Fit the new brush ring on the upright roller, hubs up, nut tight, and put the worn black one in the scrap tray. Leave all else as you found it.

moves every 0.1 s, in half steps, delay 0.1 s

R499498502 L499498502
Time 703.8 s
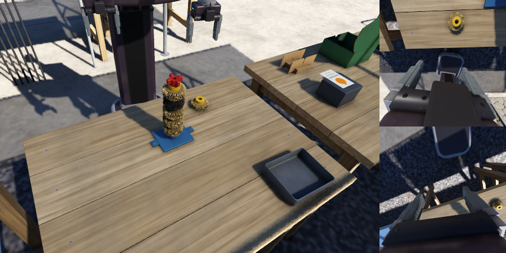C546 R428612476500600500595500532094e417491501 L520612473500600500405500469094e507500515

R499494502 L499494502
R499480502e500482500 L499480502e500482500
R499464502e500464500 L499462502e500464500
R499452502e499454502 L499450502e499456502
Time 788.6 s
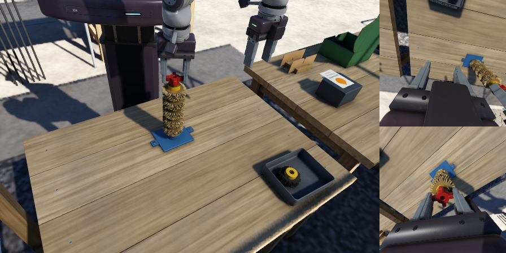C546 R498606397500600500400500497049e455500422 L556596409500600500414500449059e526480434

R500498500498604499500
R500498500498606499500
R500498500498606499500
R500498500498604499500
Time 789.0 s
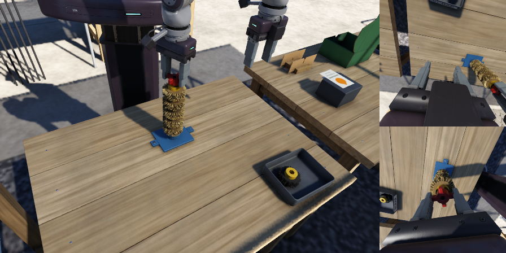C546 R498606397500600500424500565049e455500422 L556596409500600500414500449059e526480434

R500498500498604499500
R500498500497606501500
R499498502497606501500
R499498502498606499500
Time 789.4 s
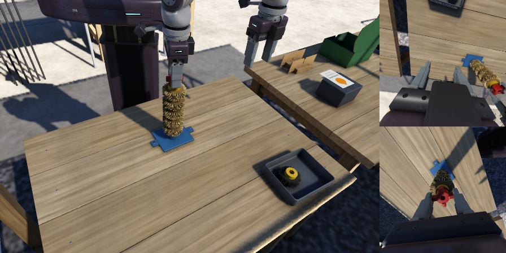C546 R498606397500600500492500600049e455500422 L556596409500600500414500449059e526480434

R499498502500606500500
R499498502499604502500
R499498502499604502500
R499498502499604502500
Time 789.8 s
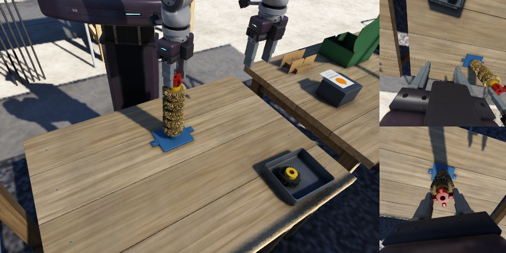C546 R498606397501600500565499576049e455500422 L556596409500600500414500449059e526480434

R501498503499604502500
R501496503499604502500
R501496503499604502500
R501496503500604500500
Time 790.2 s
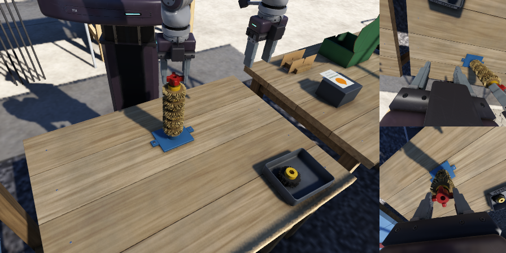C546 R498606397501600500600499507049e455500423 L556596409500600500414500449059e526480434

R501496503500604500500
R501496503500604500500
R501496503500604500500
R501496503500604500500
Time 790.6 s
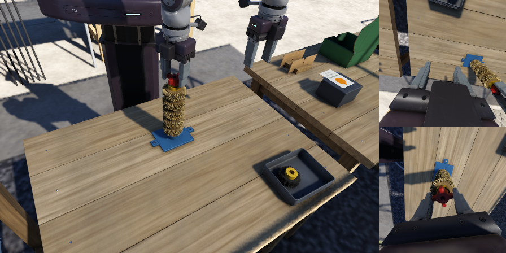C546 R498606397501600500576499435049e455500423 L556596409500600500414500449059e526480434

R501496503500604500500
R501496503500582500500
R502496501500540500500
hold
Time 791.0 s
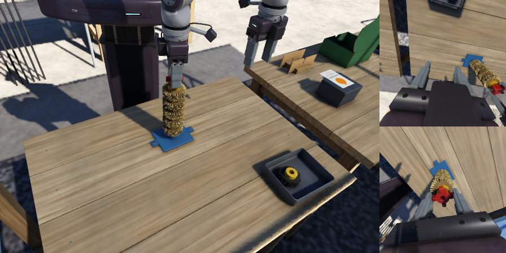C546 R498606397500600499514499401049e455500423 L556596409500600500414500449059e526480434

hold
R502496501500500500517
hold
hold
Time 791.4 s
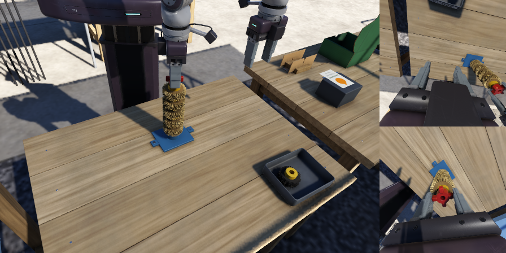C546 R498606397500600499509499400057e455500423 L556596409500600500414500449059e526480434

hold
R496498502500492500500
R496498502500454500500
R496498502500412500500
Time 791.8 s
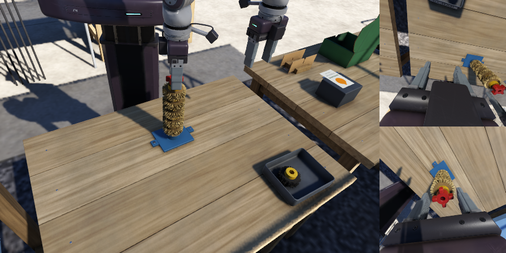C546 R498606397500600499512499401066e455500423 L556596409500600500414500449059e525480434

R497498501500392500500
R499498502500390500500
R499500502500390500500
R496500502500390500500
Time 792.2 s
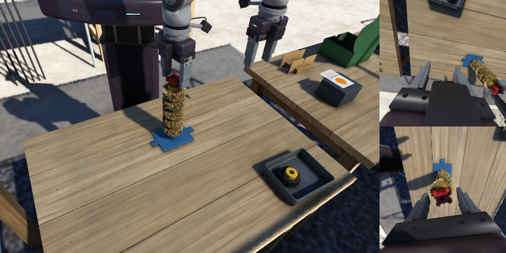C546 R498606397500600499575499434066e455500423 L556596409500600500414500449059e526480434

R496498502500390500500
R499498502500390500500
R499498502500390500500
R497498501500390500500
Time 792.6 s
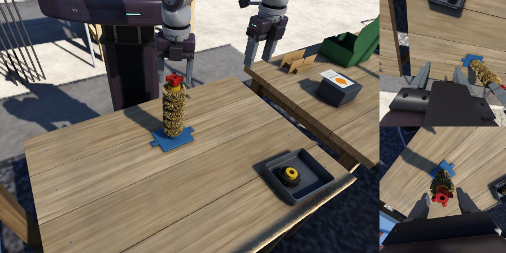C546 R498606397501600499599499511066e455500423 L556596409500600500414500449059e525480434

R497498501500390500500
R499498502499390502500
R498498503499390502500
R498498503500390500500
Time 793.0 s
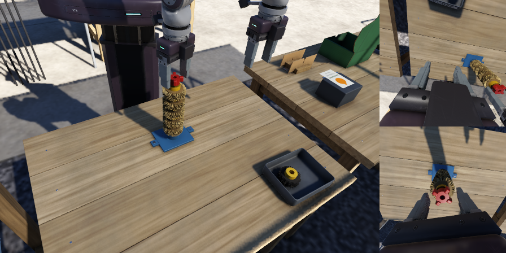C546 R498606397500600500558500581066e455500423 L556596409500600500414500449059e525480434

R497498501500390500500
R497498501500390500500
R497498501500390500500
R497498501500390500500
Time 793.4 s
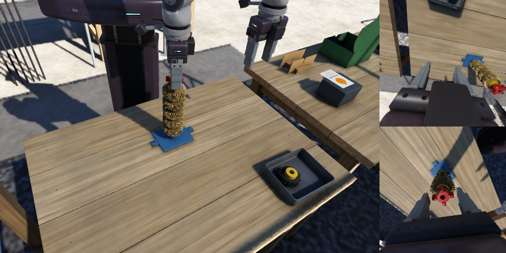C546 R498606397500600500479500598066e455500423 L556596409500600500414500449059e525480434

R499498502500390500500
R498500503500390500500
R498500503500390500500
R497498501500394500500
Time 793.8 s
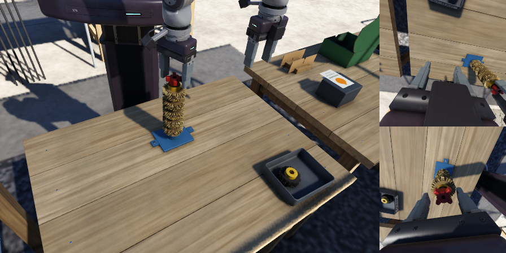C546 R498606397500600500414500550066e455500423 L556596409500600500414500449059e525480434

R497498501498422499500
R496500502498454499500
R496500502500478500500
hold
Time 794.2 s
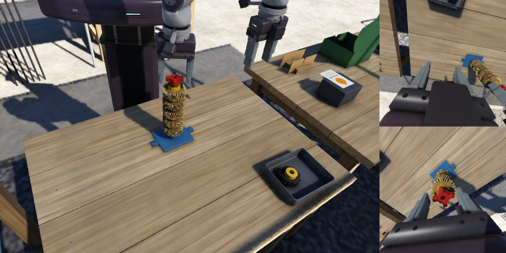C546 R498606397500600499400500493066e455500423 L556596409500600500414500449059e525480434

hold
R499498502500502500474
hold
hold
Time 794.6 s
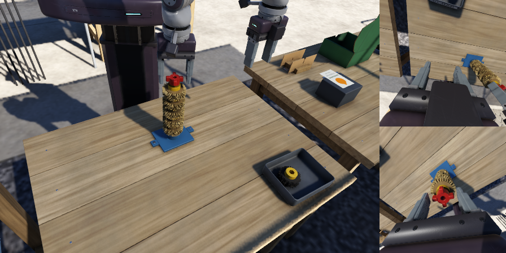C546 R498606397500600500400500490058e455500423 L556596409500600500414500449059e525480434

hold
R499498502500506500500
R499498502498544499500
R499498502498584499500
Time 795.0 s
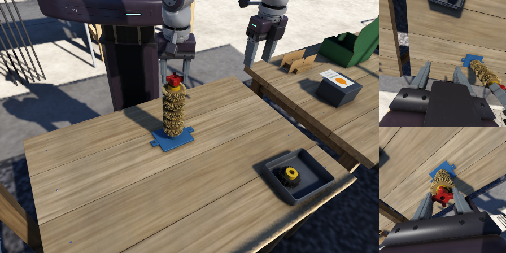C546 R498606397500600500400500492049e455500423 L556596409500600500414500449059e526480434

R499498502500600500500
R499498502498604499500
R499498502498606499500
R499498502498604499500
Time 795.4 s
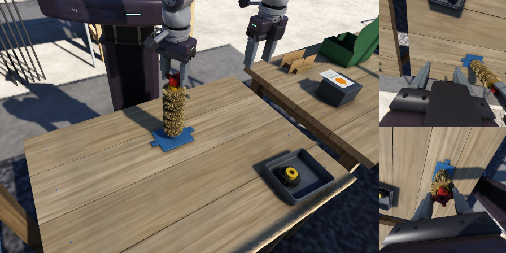C546 R498606397500600500418500557049e455500423 L556596409500600500414500449059e526480434

R499498502498604499500
R499498502498604499500
R499498502498604499500
R499498502498604499500
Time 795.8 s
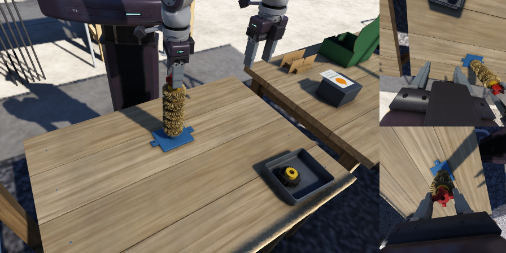C546 R498606397500600500483500598049e455500423 L556596409500600500414500449059e526480434

R499498502498604499500
R499498502498604499500
R499498502500604500500
R499498502499604502500
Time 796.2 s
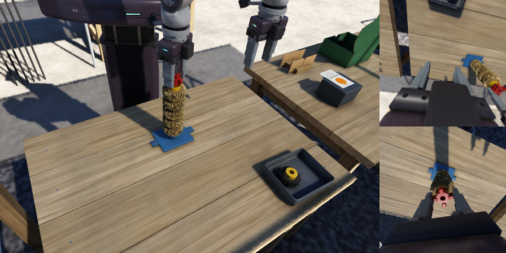C546 R498606397501600500557499582049e454500423 L556596409500600500414500449059e526480434

R499498502499604502500
R499498502499604502500
R499498502499604502500
R499496502500604500500
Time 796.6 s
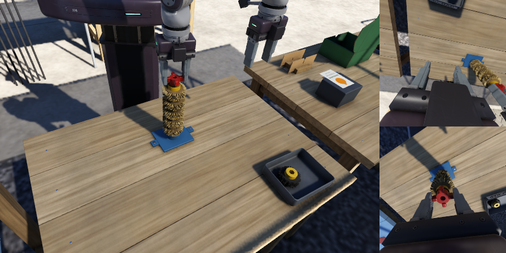C546 R498606397501600500599499517049e454500423 L556596409500600500414500449059e526480434

R499496502500606500500
R499496502499604502500
R499496502500604500500
R499496502500604500500
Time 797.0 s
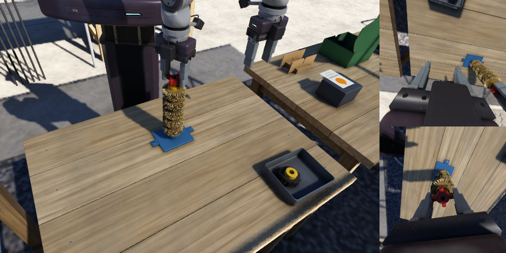C546 R498606397501600500582499442049e454500423 L556596409500600500414500449059e526480434

R499496502500604500500
R499496502500598500500
R499496502500560500500
R499496502500522500500
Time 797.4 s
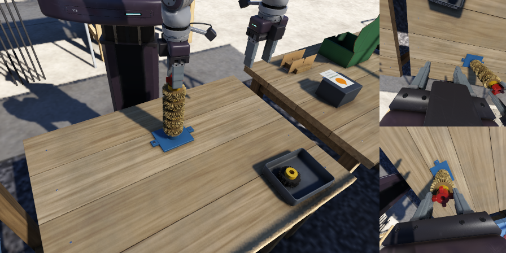C546 R498606397500600499519499402049e455500423 L556596409500600500414500449059e526480434

hold
hold
R499496502500498500517
hold
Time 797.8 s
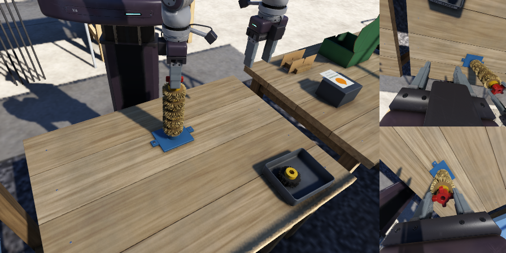C546 R498606397500600499509499400049e455500423 L556596409500600500414500449059e526480434

hold
hold
R496500502500494500500
R496500502500454500500
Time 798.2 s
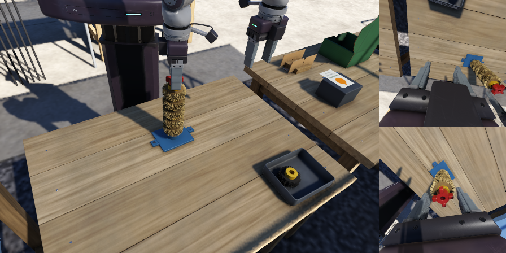C546 R498606397500600499510499400066e455500423 L556596409500600500414500449059e526480434

R496498502500412500500
R497498501500394500500
R499498502500390500500
R499498502500390500500
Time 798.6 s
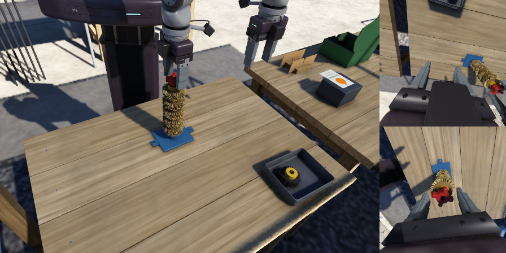C546 R498606397501600499560499420066e454500423 L556596409500600500414500449059e525480434

R497498501500390500500
R496498502500390500500
R498498503500390500500
R499498502500390500500
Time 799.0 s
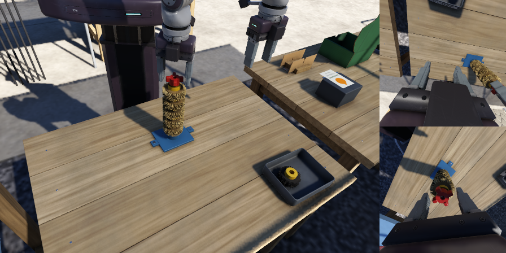C546 R498606397501600500600499490066e454500423 L556596409500600500414500449059e525480434

R497498501500390500500
R497498501500390500500
R499498502499390502500
R499498502499390502500
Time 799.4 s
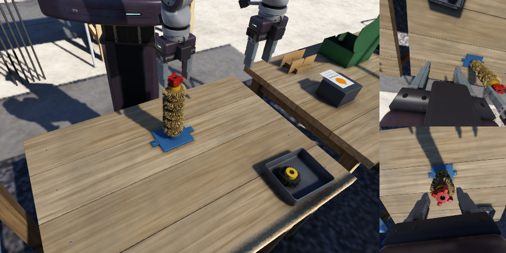C546 R498606397501600500574499567066e454500423 L556596409500600500414500449059e525480434

R496500502500390500500
R496500502500390500500
R497498501500390500500
R499498502500390500500
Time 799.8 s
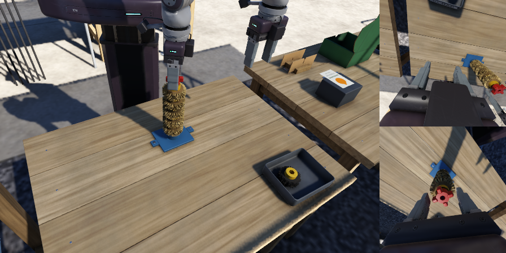C546 R498606397500600500500500600066e454500423 L556596409500600500414500449059e525480434

R499498502500390500500
R498498503500390500500
R496498502500390500500
R497498501500390500500
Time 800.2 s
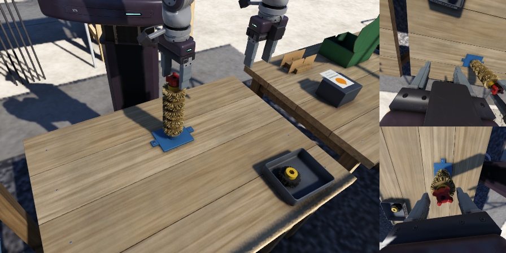C546 R498606397500600500426500567066e455501423 L556596409500600500414500449059e525480434

R497498501500396500500
R499500502500422500500
R498500503500452500500
R498500503498478499500
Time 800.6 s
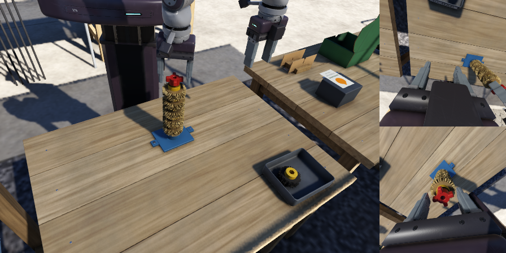C546 R498606397500600500400500500066e455501423 L556596409500600500414500449059e525480434

hold
R497498501
R497498501500500500474
hold
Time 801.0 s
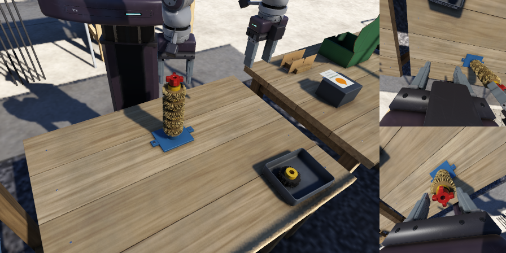C546 R498606397500600499400500490066e455501423 L556596409500600500414500449059e525480434

hold
hold
R499498502501508498500
R499498502501544498500
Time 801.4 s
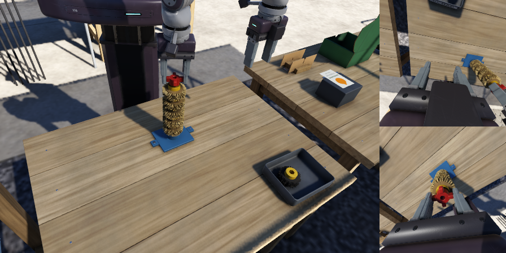C546 R498606397500600499401500490049e455501423 L556596409500600500414500449059e526480434

R499498502500584500500
R499498502500602500500
R499498502500604500500
R499498502498604499500
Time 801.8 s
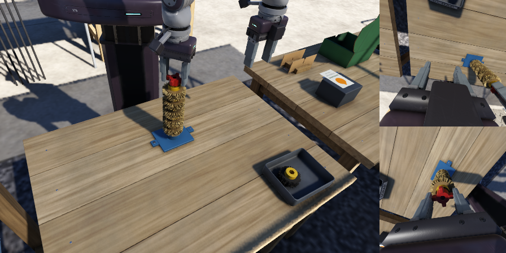C546 R498606397500600500409500541049e455501423 L556596409500600500414500449059e526480434

R499498502498604499500
R499498502498604499500
R499498502498604499500
R499498502498604499500
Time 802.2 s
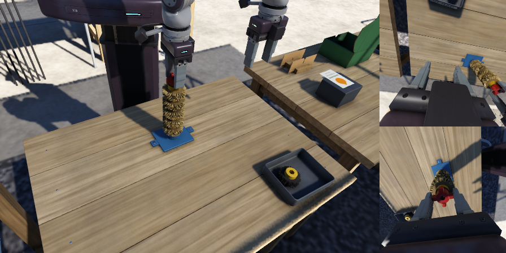C546 R498606397500600500464500593049e455501423 L556596409500600500414500449059e526480434

R499498502498604499500
R499498502498604499500
R499498502498602499500
R499496502498602499500
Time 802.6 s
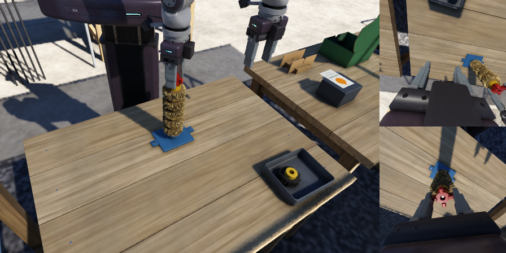C546 R498606397500600500541500591049e455501423 L556596409500600500414500449059e526480434

R498496503497604501500
R498496503499606502500
R498496503499604502500
R498496503499604502500
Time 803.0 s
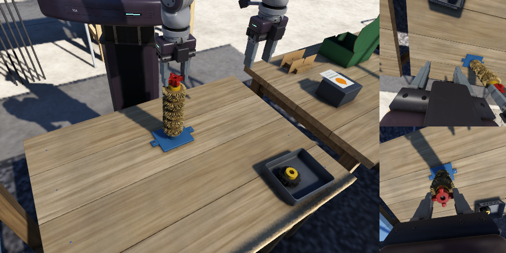C546 R498606397501600500593499535049e454501423 L556596409500600500414500449059e526480434

R498496503499604502500
R500496504499604502500
R500496504499602502500
R501496503499604502500
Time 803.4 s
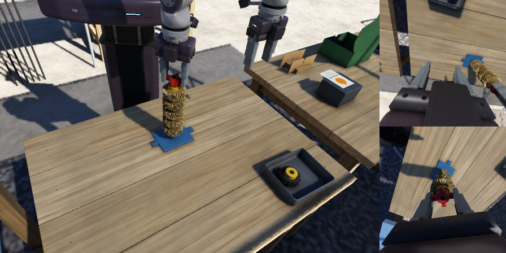C546 R498606397501600500591499459049e454501423 L556596409500600500414500449059e526480434

R501496503500604500500
R501496503502604501500
R501496503502596501500
R501496503500560500500
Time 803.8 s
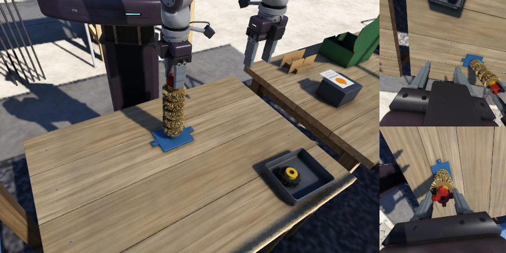C546 R498607397501600499536499407049e454501423 L556596409500600500414500449059e526480434

R501496503502522501500
hold
hold
R501496503502498501517
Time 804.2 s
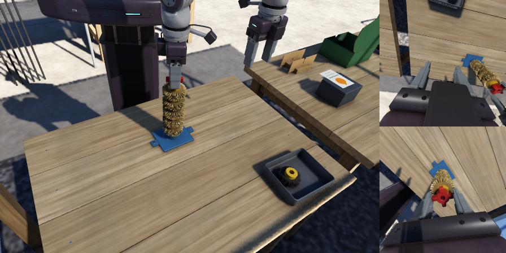C546 R498607397500600499509499400049e455501423 L556596409500600500414500449059e526480434

hold
hold
hold
R496498502500494500500
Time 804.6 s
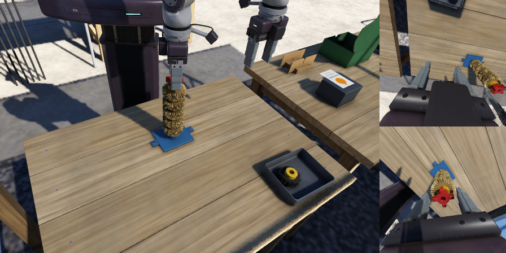C546 R498606397500600500510500400066e455501423 L557596409500600500414500449059e526480434

R496498502500458500500
R497498501500420500500
R497498501500402500500
R499498502500400500500
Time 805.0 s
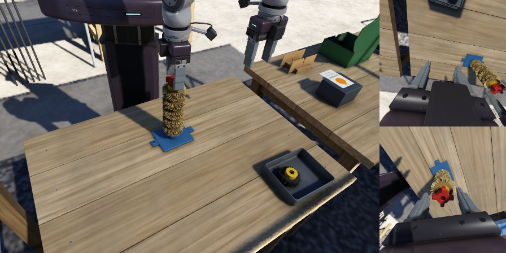C546 R498606397500600500540500408066e455501423 L556596409500600500414500449059e525480434

R498498503500398500500
R496498502500398500500
R497498501500400500500
R497500501500400500500
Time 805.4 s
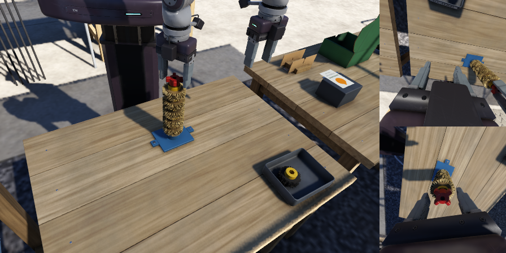C546 R498606397500600499592500461066e454501423 L556596409500600500414500449059e525480434

R499500502502398501500
R499498502502398501500
R497498501500400500500
R496498502500400500500
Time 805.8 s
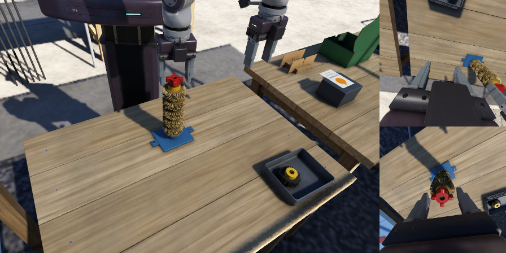C546 R498606397500600500593500536066e455501423 L556596409500600500414500449059e525480434

R498498503500400500500
R499498502500400500500
R497498501500398500500
R497498501500406500500
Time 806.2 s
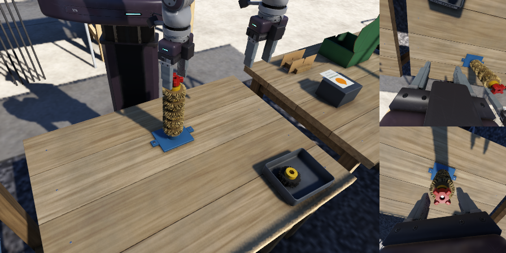C546 R498606397500600500543500590066e455501423 L556596409500600500414500449059e525480434

R496500502500436500500
R496500502500468500500
R499500502500488500500
R499498502
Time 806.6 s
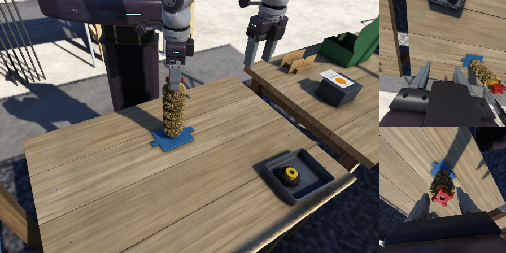C546 R498606397500600500495500600066e454501423 L556596409500600500414500449059e525480434

hold
R497498501500500500474
hold
hold
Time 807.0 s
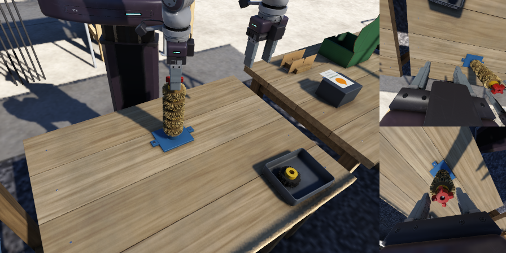C546 R498606397500600500493500600049e455501423 L556596409500600500414500449059e525480434

hold
R498498503498508499500
R498498503498544499500
R498498503500584500500
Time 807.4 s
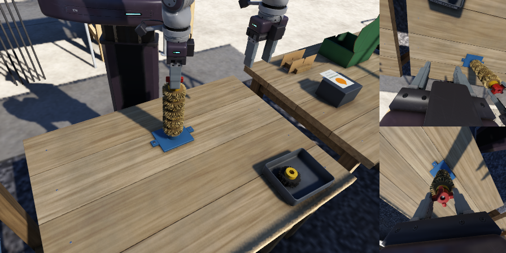C546 R498606397500600500495500600049e455501423 L556596409500600500414500449059e525480434

R498498503498602499500 L498498503
R498498503498602499500
R498498503498604499500
R498498503498604499500
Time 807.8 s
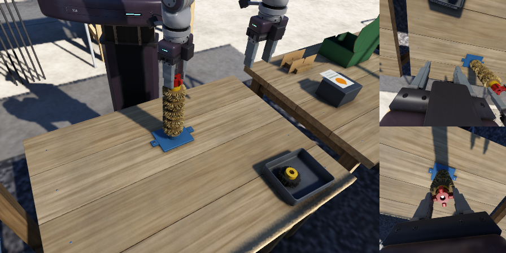C546 R498607397500600500560500580049e455501423 L556596409500600500414500449059e526480434

R498498503498604499500
R498498503498604499500
R498498503500604500500
R498498503499604502500
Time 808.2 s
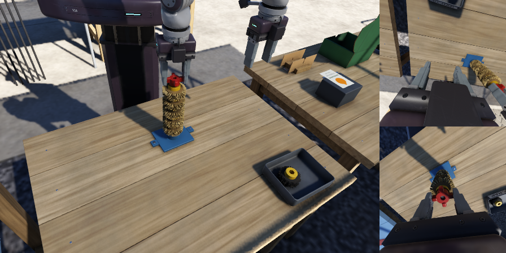C546 R498607397501600500599499514049e454501423 L556596409500600500414500449059e526480434

R498498503499604502500
R498498503499604502500
R498498503499604502500
R498498503499604502500
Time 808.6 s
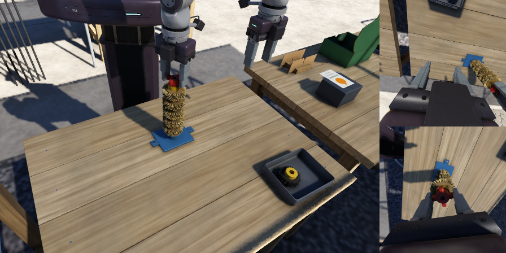C546 R498607397501600500580499440049e454501423 L556596409500600500414500449059e526480434

R498498503499604502500
R499498502500596500500
R499498502500560500500
R499496502500522500500
